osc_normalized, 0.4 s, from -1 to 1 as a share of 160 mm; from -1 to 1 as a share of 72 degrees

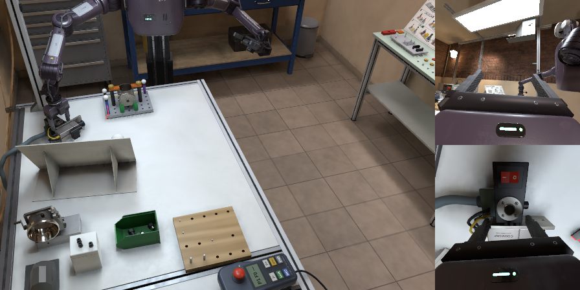R 549 -487 57, 0 0 -100, -76 65 0, 78. L 250 444 319, 45 -69 57, -84 -55 0, 110. Base. Camera 2182 13 1282, -75 12 -65, 13 99 3

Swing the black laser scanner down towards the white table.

[-0.004, -0.004, 0.177, 0.000, 0.000, 0.000, -0.42, 0.000, 0.000, 0.000, 0.000, 0.000, 0.000, -1.00, 0.000, 0.000, 0.000]
